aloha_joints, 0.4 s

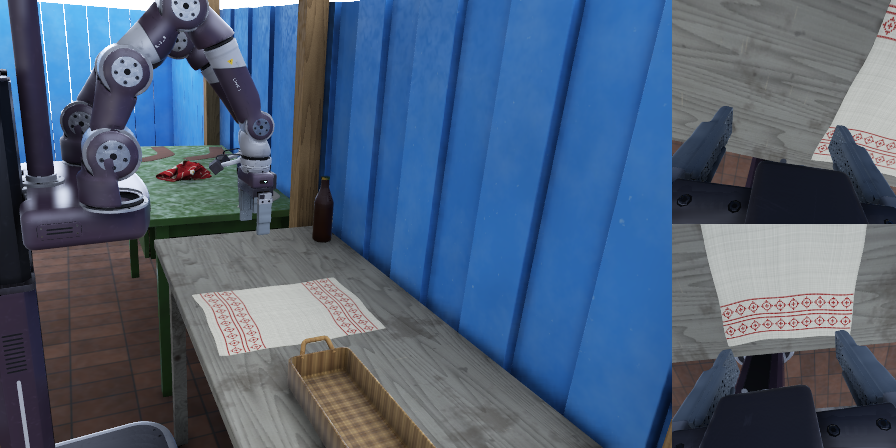R joints 5 12 17 124 0 27 -5, 355 -214 243, 0 0 -100, 0 -100 0, 94. L joints -20 31 19 94 0 36 20, 451 51 201, 0 0 -100, 0 -100 0, 94. Torso joints 772. Base. Camera -96 -1313 653, 49 81 -32, 86 -50 7
[-0.342, 0.547, 0.338, 1.633, -0.001, 0.625, 0.342, 1.00, 0.088, 0.209, 0.303, 2.158, 0.002, 0.472, -0.089, 1.00, 0.772, 0.000, 0.000, 0.000]

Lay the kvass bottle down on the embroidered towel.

[-0.338, 0.537, 0.342, 1.644, 0.001, 0.618, 0.337, 1.00, 0.080, 0.200, 0.304, 2.166, -0.001, 0.471, -0.079, 1.00, 0.772, 0.039, -0.090, -0.083]
